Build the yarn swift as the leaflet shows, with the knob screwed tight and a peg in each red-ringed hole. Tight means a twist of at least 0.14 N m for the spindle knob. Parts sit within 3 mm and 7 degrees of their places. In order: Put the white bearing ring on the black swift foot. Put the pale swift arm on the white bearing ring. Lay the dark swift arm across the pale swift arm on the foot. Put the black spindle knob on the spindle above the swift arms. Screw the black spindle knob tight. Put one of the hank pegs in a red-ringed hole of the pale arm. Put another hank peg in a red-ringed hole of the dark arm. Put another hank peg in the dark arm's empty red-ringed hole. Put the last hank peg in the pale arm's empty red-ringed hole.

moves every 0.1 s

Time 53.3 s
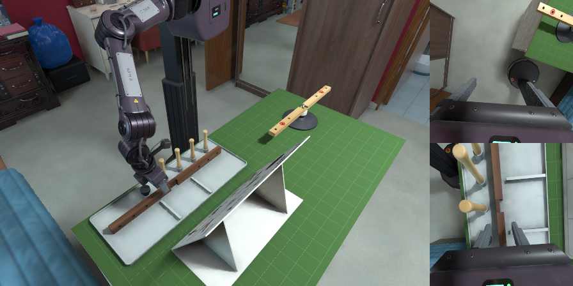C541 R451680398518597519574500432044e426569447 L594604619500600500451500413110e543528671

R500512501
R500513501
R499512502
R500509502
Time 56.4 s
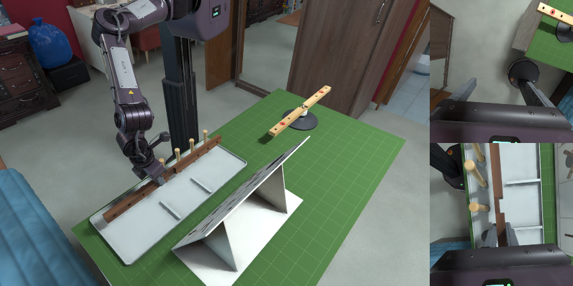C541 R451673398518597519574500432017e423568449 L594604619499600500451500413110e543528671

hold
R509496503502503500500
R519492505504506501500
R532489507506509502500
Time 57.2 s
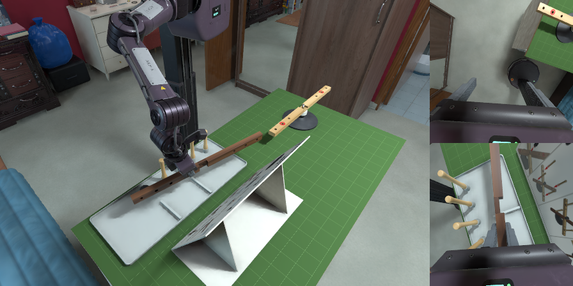C541 R479665403520593532551518416017e434569444 L595604619499600500451500413110e543528671

R549487519511512502500
R548489524513511501500
R548491529514510500500
R548492531514509500500
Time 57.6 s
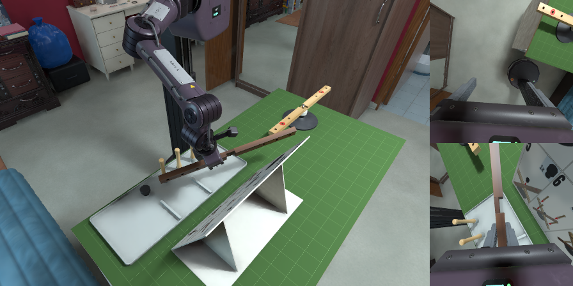C541 R501661414524585546536536414017e445571441 L594604619499600500451500413110e542528671

R547492532513508500500e522502497
R547492532513509500500e520502497
R547491532514509499500e520506499
R546492533515509499500
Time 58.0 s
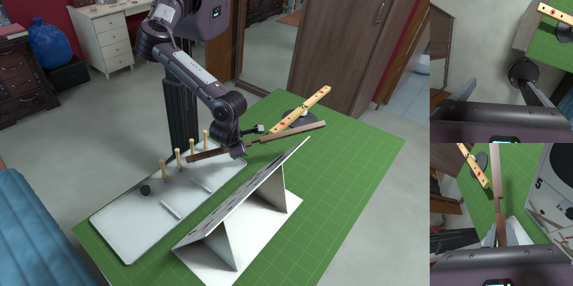C541 R522658428531574559524554419017e454572440 L594604619499600500451500413110e542529671

R545491533514508499500
R542490535515508497500
R540488538516508496500
R538487541516507495500
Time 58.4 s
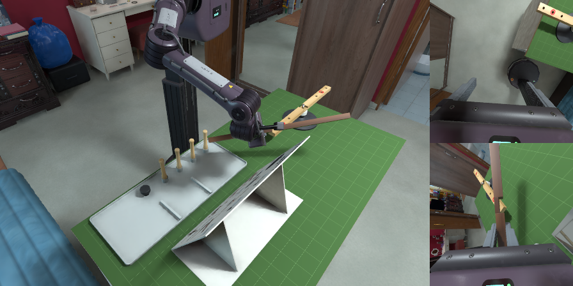C541 R541654444541558570516571432017e458578440 L595604619499600500451500413110e542529671

R536485542516506494500
R535485542517507494500
R536485541517507493500
R535486541517507493500
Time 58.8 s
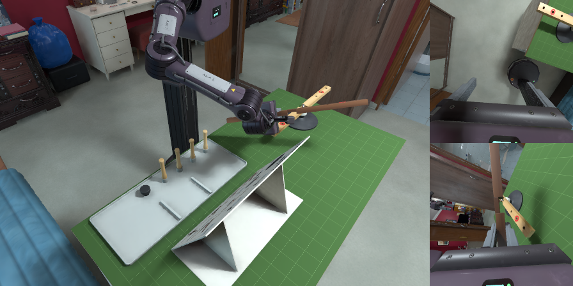C541 R558648463553535578517585451017e456587442 L594604619499600500451500413110e542529671

R535487541516507494500
R532491542515508496500
R529495544515510497500
R525501546514512499500e496533518
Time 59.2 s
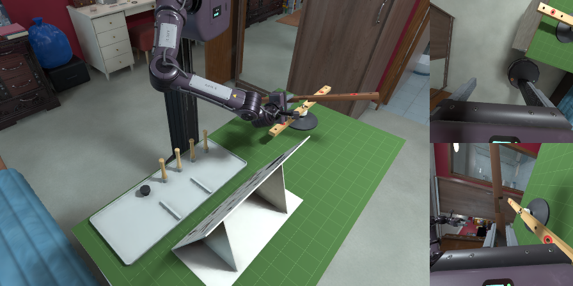C541 R570645479562516577516593468017e456602448 L595604619499600500451500413110e542529671

R522506546513512501500
R519509547513513503500
R518511547512514504500
R517513546511513503500
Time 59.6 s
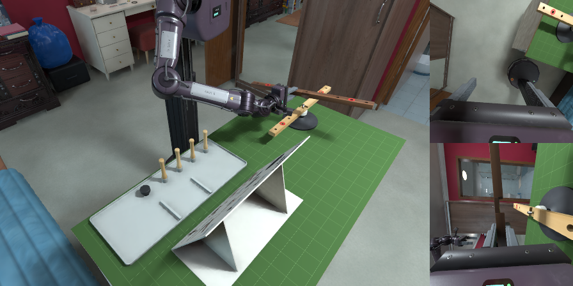C541 R581650503577504563505599488017e454616459 L594604619499600500451500413110e542528671

R516514542511512503500
R512516533509509503500
R508517523505506502500
R504519512502504500500e507510512
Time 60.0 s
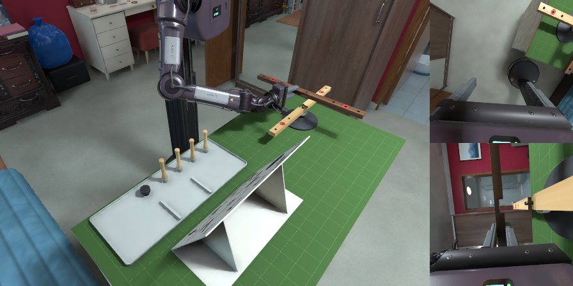C541 R586657516584500554500600499017e455627471 L595604619499600500451500413110e542528671

R500521504501502500500
R498520500
R498518500
R499514500
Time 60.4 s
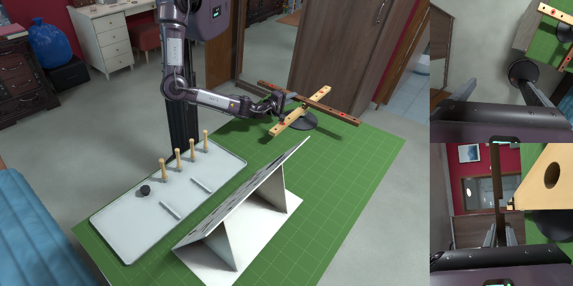C541 R586666516585500553500600500017e457629474 L595604619499600500451500413110e542528671

R499509500
R498504500
hold
hold
hold
